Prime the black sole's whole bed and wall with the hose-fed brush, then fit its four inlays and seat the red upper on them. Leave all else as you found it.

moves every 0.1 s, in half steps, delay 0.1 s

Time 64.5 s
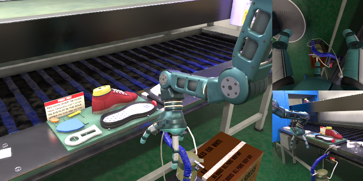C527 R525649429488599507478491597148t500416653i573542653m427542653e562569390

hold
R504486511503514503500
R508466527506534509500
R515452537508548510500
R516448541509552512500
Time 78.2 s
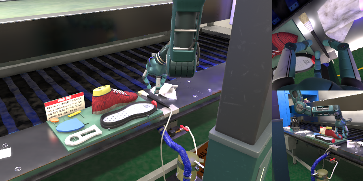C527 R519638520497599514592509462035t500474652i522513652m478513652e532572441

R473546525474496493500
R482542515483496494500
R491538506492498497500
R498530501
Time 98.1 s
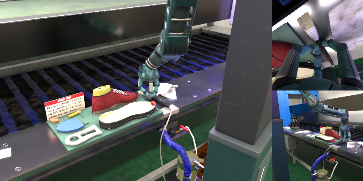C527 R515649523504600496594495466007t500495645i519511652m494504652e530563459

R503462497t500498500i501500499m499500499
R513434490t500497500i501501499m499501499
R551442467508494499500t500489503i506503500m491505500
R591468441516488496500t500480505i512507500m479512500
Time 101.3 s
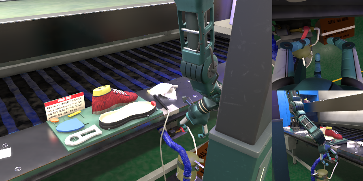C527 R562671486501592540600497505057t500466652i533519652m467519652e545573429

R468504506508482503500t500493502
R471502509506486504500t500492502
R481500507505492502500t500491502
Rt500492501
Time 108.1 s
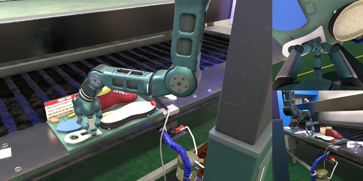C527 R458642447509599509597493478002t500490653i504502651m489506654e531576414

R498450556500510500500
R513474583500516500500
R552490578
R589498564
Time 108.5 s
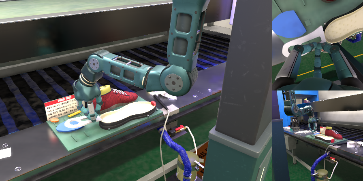C527 R459633457509599508596493472002t500490653i504502651m489506654e528576416

R610500551
R610500549
R599504549
R578508545
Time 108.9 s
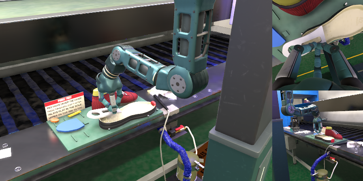C527 R482633471509599508596494471002t500490653i504502651m489506654e534576409

R543506528
hold
hold
hold
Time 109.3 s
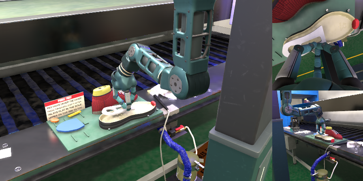C527 R490634475509599508596493471002t500490653i504502651m489506654e534576409

R495516498508494486500
R490532497513488478500
R491532499508490482500
R496520501
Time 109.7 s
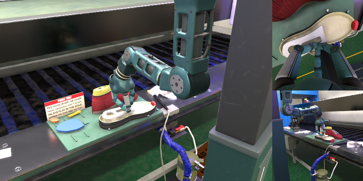C527 R489637475517598513596487475002t500490653i504502651m489506654e534576410

R498512501
R502510499501500502500
R502508499
hold
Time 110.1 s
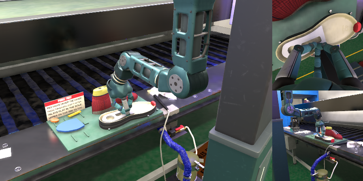C527 R488640475520597514596484476002t500490653i504502651m489506654e534576411

hold
hold
Rt500505497i499500499m507496496
R499498498t500487500i515509502m492505499
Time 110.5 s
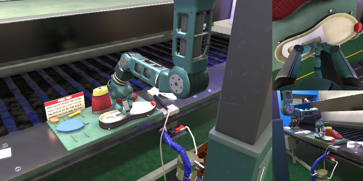C527 R489641475519597514596484476002t500490653i504502651m489506654e534576410

Rt500468500i530517503m475515500
R498492501t500464500i535520502m470517500
R495466498500496500500t500474499i527516500m470517500
R491444495500490500500t500480499m473516499
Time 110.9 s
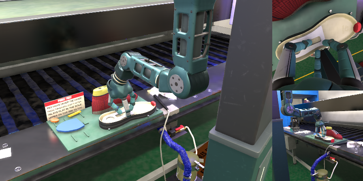C527 R488640475519597515596485476044t500467653i527516653m477513652e534576410

R487450494504466500500t500493499m489506499
R484474493509442501500t500498500m499501500
R484490491510430503500
R481494490510426505500t500501500m503498501
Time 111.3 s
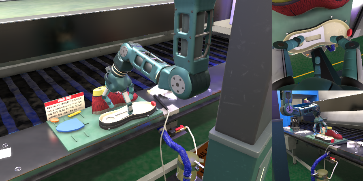C527 R485631474513596523599486505084t500450652i542524652m455526652e535576409

R479498489510426505500t500501500
R477498490510426503500
R476498492510426503500
R476498492510426503500
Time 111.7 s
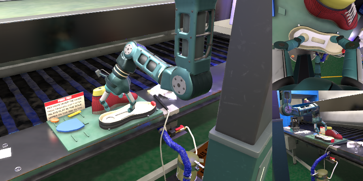C527 R481630472498595532587486548082t500450652i542524652m457525653e535576408

R474500493511428500500
R469498493513428495500
R464500490515428490500
R462500491516430485500
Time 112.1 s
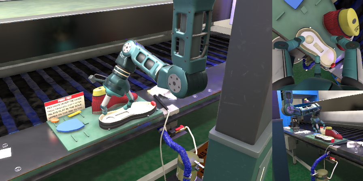C527 R475630471480592534551480584082t500451652i542524652m457525653e533576412

R461500489518430485500
R460498492518430485500
R462500491518430485500
R460500492518430486500
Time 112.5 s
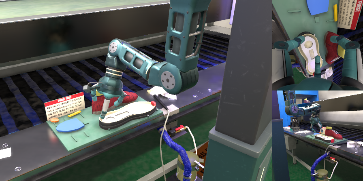C527 R466630468472590533494464593082t500451652i542524652m457525653e526576419

R457500493521430488500
R450498498522432489500
R445498502521432488500
R443498503520432486500
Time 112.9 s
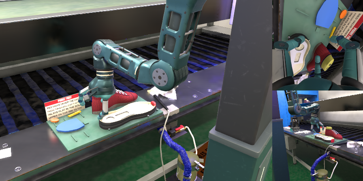C527 R456630467464588530448454572082t500451652i542524652m457525653e518575424

R444500500521430483500
R449502496518430480500
R456502492516430474500
R463502487514430471500
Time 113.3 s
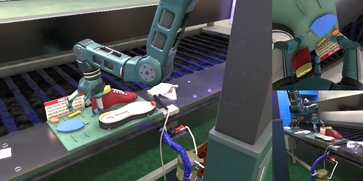C527 R446630467462589524418455536082t500451652i542524652m457525653e510573426

R469504482511432468500
R477506481510434466500
R479504480508434467500
R482502481507438469500
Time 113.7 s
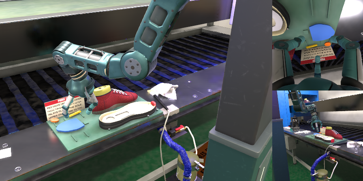C527 R440631464473595516404475487082t500451652i542524652m457525653e499569428

R487500490505462479500
hold
R500500500
hold
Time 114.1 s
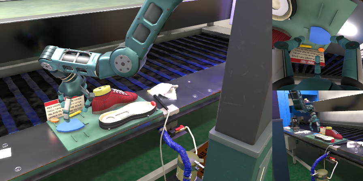C527 R437631462484598513409491459082t500451652i542524652m457525653e493566427

R500504500500498500500
R492516501494490491500
R484528504489482483500
R481534505485480478500
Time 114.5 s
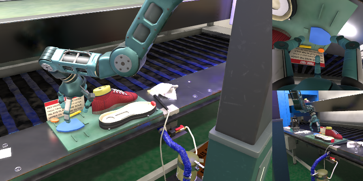C527 R437633461486598511410492457082t500451652i542524652m457525653e491565427

R483536507485480478500
R489532504490486485500
R498530501495494493500
R502528499
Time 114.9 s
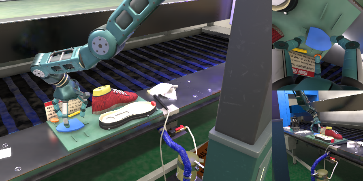C527 R434641462500600500416500445082t500451652i542524652m457525653e474552434

R504520499e453444516
Re466458511
R502504499
hold
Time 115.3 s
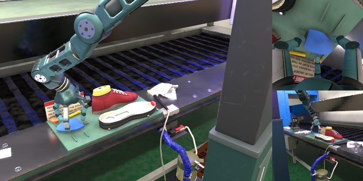C527 R434644462500600500416500445082t500451652i542524652m457525653e468544436

hold
hold
hold
hold
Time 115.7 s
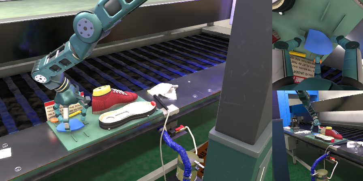C527 R434644462500600500416500445082t500451652i542524652m457525653e467544436

R500504500
R500506500e498504501
hold
hold
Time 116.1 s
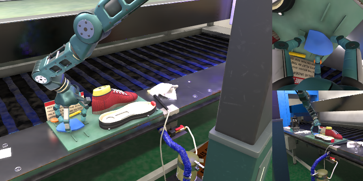C527 R434645462500600500416500445082t500451652i542524652m457525653e467544436

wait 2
Rt500506500i495497500m505497500
Rt500511500i490494500m510494500
Rt500512500i490494500m510494500
Rt500501500i498499500m502499500
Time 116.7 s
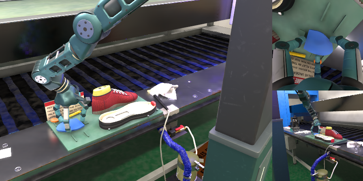C527 R434645462500600500416500445073t500455653i539522652m461523653e467544436

Rt500505499i492495499m508495498
Rt500507499i490494498m510494498
R500502500t500508499m510494498e511516496
R502498499e532540489
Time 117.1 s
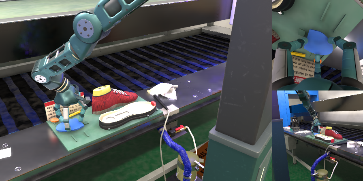C527 R434644462500600500416500445063t500463652i536521652m464521653e468545436

R504486499
R509472496501502504500
R512462493504504505500
R516458492504506505500
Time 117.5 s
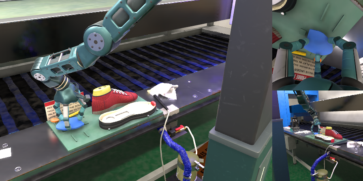C527 R434641462499600500416499446063t500463652i536521653m464521653e476555433

R517460493504514511500
R525464497506526521500
R528472500509538533500
R529480502509546539500
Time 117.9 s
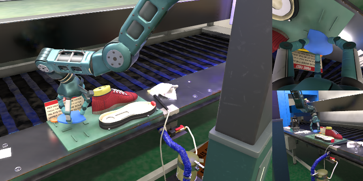C527 R438633461491599505411494455063t500463652i536521653m464521653e490565429

R533488502508550542500
R539488500506552538500
R548490496503554535500
R556494495501556530500
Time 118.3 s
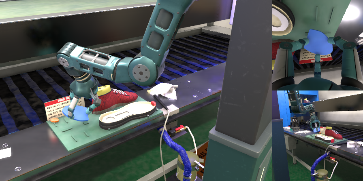C527 R445629461465591520406466491063t500463652i536521653m464521653e512574422

R558496499497558525500
R554496507492558523500
R551496514486558520500
R549498520484558519500
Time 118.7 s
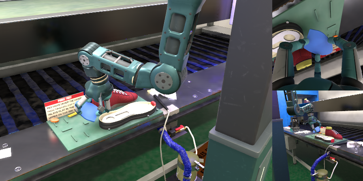C527 R456628461460586532416451525063t500463652i536521653m464521653e523576418

R549498520483558517500
R553500520481560516500
R555502519480558514500
R555502519480558514500
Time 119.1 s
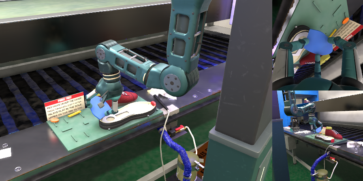C527 R468628466465585538446448566063t500463652i536521653m464521653e531576415

R552500518482558515500
R549500522482558515500
R546500523482558514500
R540500525480558510500
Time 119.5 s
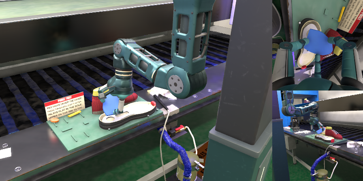C527 R479628470472587540485455588063t500463652i536521653m464521653e533576411

R536500527479558506500
R535500529478558504500
R534500532475558503500
R536502531475558503500
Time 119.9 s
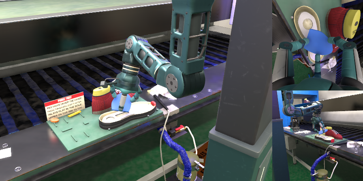C527 R487628476484592535525469592063t500463652i536521653m464521653e531576414

R536500531475558503500
R536500527475558503500
R536502527474558504500
R538508526473558502500
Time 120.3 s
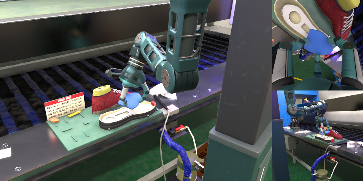C527 R494628481493597524558485580063t500463652i536521653m464521653e529576419

R536516527471556498500
R534526527471554496500
R523522519479538495500
R510510509490516497500
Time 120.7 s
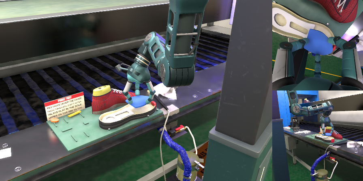C527 R502632486499600503588499548063t500463652i536521653m464521653e528575429

hold
R499500498500500500500
hold
hold
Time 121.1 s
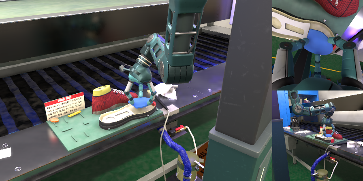C527 R503633487500600500589500545063t500463652i536521653m464521653e528575429

R500506504
R498518507500498500500
R497524510500496500500
R496526512502496499500
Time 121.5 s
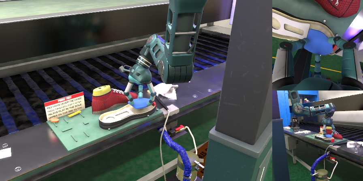C527 R503635487500600500589500545063t500463652i536521653m464521653e528575430

R497522508
R499516503
R500512500
R500512500
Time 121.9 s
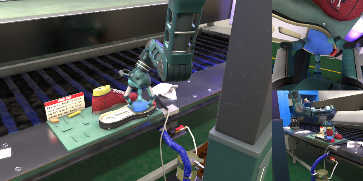C527 R502640489501600501588499547063t500463652i536521653m464521653e528575432

R500510500
hold
hold
R500500500t500502499i492495498m508495498
R500498500t500487503i505503502m495503502
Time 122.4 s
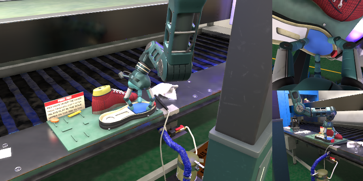C527 R502641489501600501588499547063t500463652i536521653m464521653e528575432

Rt500465504i525515503m475515503
R499492498t500455500i535520500m465520500
R490470487503498503500t500461496i537521498m464521498
R481450469507498506500t500482496i522513495m464521492
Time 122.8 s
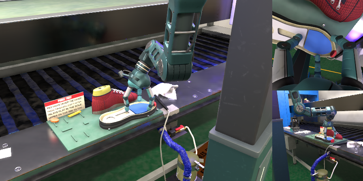C527 R502640490500600501588499547104t500433657i553531657m454526657e528575432

R460450447516496513500i508505497m488507496
R440470425521494520500i502501499m498501499
R426484415524494523500
R421488419523494521500t500501500m503498501
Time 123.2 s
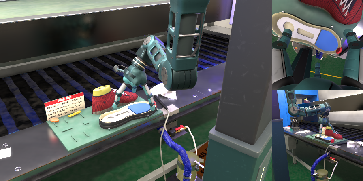C527 R494631480492599511587502549148t500415652i573542652m424544651e530576418

R416490428512492515500
R411492436501490508500
R405494445496490506500
R402494448495490504500
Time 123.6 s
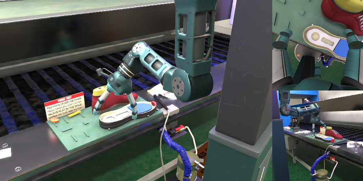C527 R476629464481596520584505554148t500416653i573542652m427542652e536576406

R400494447495490504500
R399494449495490504500
R398496458494490500500
R398496469490490495500
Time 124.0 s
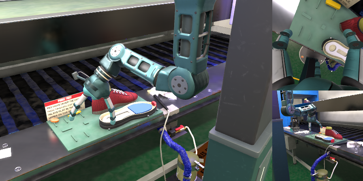C527 R456628453478596516580508560148t500416653i573542652m427542652e533576412

R399496484487490488500
R403496493485490482500
R403496499484490481500
R404498501484492481500
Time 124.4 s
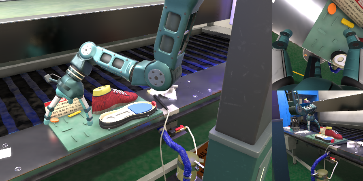C527 R435627449485599506576507565148t500416653i573542652m427542652e515575424

R408498502486492480500
R415498501486492482500
R444498500491494488500
R478498500
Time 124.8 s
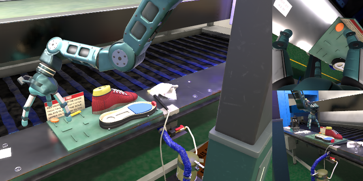C527 R416627448500600495573503569148t500416653i573542652m427542652e489563435

R500500500
hold
hold
R500510500e500508500
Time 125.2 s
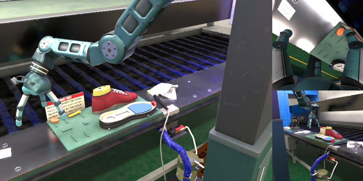C527 R414627448502600494572503569148t500416653i573542652m427542652e484560436

R498524501e500522500
R500540500e498536501
R500548500e498540501
R502548499e498540501
